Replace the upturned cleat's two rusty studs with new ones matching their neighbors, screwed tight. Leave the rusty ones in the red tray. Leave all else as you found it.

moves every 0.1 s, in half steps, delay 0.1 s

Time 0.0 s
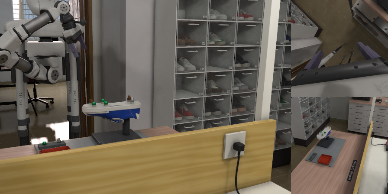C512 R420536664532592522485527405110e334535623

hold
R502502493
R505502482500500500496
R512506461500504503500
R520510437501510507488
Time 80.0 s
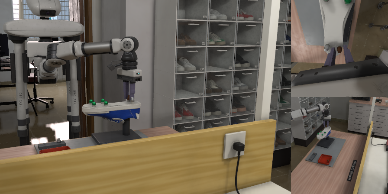C512 R485580595500600500444500583026e401534625

R500500500500540500500
R500500500500520500500
hold
hold
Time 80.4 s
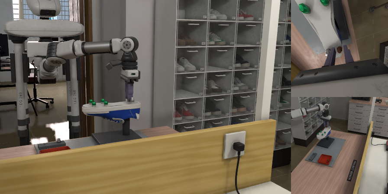C512 R485580595500600500468500595026e401534625

R500500500500500500474
hold
hold
hold
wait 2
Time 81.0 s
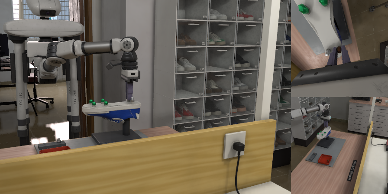C512 R485580595500600500468500595014e401534625

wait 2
R500500500500472500500
R500500500500442500500
R500500500500418500500
R500500500500402500500
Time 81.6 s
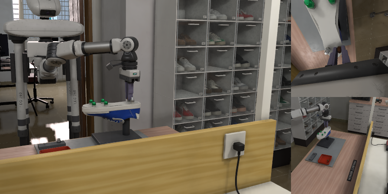C512 R485580595500600500443500582014e401535625

R500500500500394500500
R500500500500392500500
R500500500500392500500
R499500501500394500500
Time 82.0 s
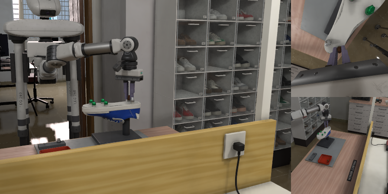C512 R485580595500600500401500517014e401537624

R499500501500394500500
R499500501501392501500
R499498501501392501500
R499498501500394500500
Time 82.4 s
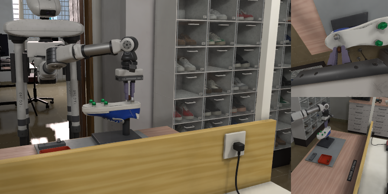C512 R485580595500600500419500441014e401539623

R499498501500394500500
R499498501500392500500
R499498501500392500500
R500498500500394500500
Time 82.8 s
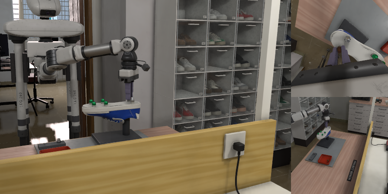C512 R485580595501600500487500401014e401541622

R500498500499394501500
R500498500499392501500
R500498500500392500500
R500498500500394500500
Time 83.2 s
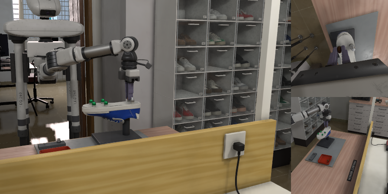C512 R485580595500600500562500421014e401543622

R500498500500394500500
R500498500500392500500
R500498500500392500500
R500498500500396500500
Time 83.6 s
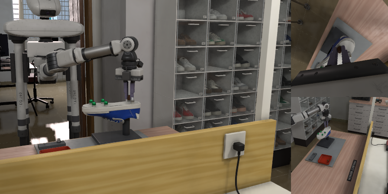C512 R485580595500600501599500490014e402544622

R500498500500412500500
R500498500499434499512
R500498500499462499500
hold
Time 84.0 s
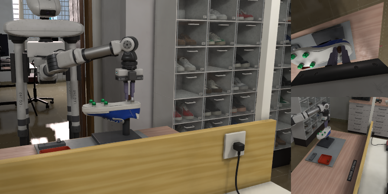C512 R485580595501600500589499546015e401545621

hold
R500500500500506500500
R500502500500528500500
R500500500500558500500
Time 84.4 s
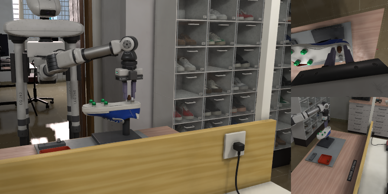C512 R485580595501600500589499545026e401544622

R500500500500584500500
R500500500500602500500
R500502500500608500500
R500500500500610500500
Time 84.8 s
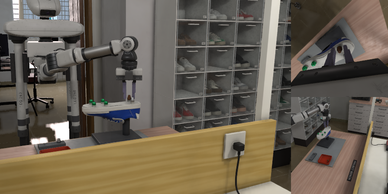C512 R485580595500600500598500481026e401543622

R500500500500610500500
R500500500500610500500
R500500500501610499500
R500500500501612499500
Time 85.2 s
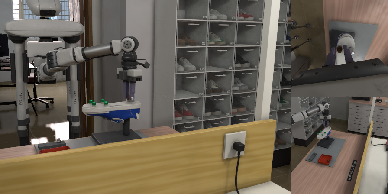C512 R485580595500600500553500415026e401542622

R500500500500612500500
R500500500500610500500
R500500500500610500500
R499500499500610500500
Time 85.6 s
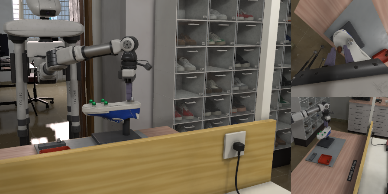C512 R485580595500600501473501404026e401540623

R500500500500610500500
R500500500500610500500
R500500500500610500500
R500500500500610500500
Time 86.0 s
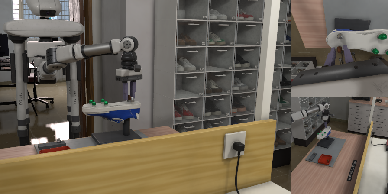C512 R485580595500600501411501454026e401538623

R500500500500612500500
R500500500500612500500
R500500500500610500500
R500500500500610500500
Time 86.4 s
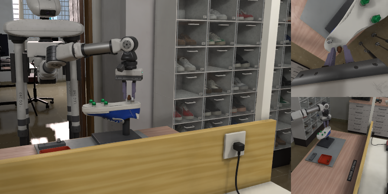C512 R485580595500600500406500535026e400536624

R500500500500610500500
R500500500500608500500
R500500500500598500500
R500500500500582500500
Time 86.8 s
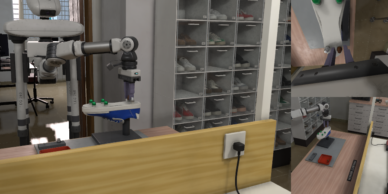C512 R485580595500600500461500592026e400534625

R500500500500562500500
R500500500500542500500
R501500501500520500500
R501500501500506500500
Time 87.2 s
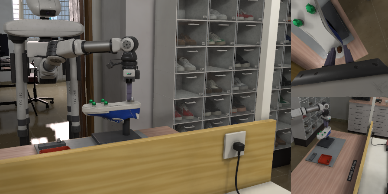C512 R485580595500600500501500600026e401533626

hold
R500500500500500500474
hold
hold
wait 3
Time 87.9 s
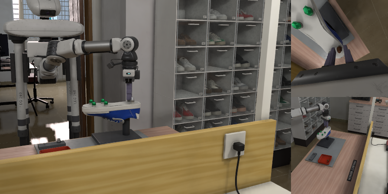C512 R485580595500600500502500600026e401533626

hold
hold
hold
hold
R499500501500472500500
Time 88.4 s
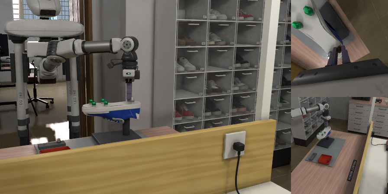C512 R485580595500600500502500600014e401533626

R499500501500442500500
R499500501501418501500
R499500501501402501500
R500500500500394500500
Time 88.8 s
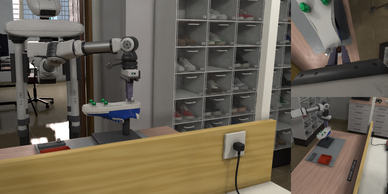C512 R485580595500600500448500586014e401534625

R500500500500394500500
R500500500500394500500
R500498500500394500500
R500498500500394500500
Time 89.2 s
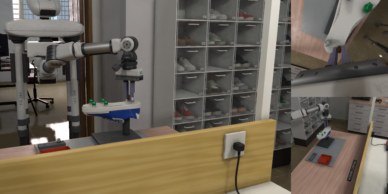C512 R485580595500600500403500523014e400537624

R500498500500394500500
R500498500500394500500
R500498500500394500500
R500498500500394500500
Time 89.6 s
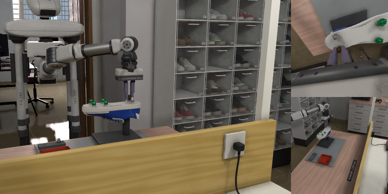C512 R485580595500600501416501446014e401539623

R500498500500394500500
R500498500499394501500
R500498500500394500500
R500498500500394500500
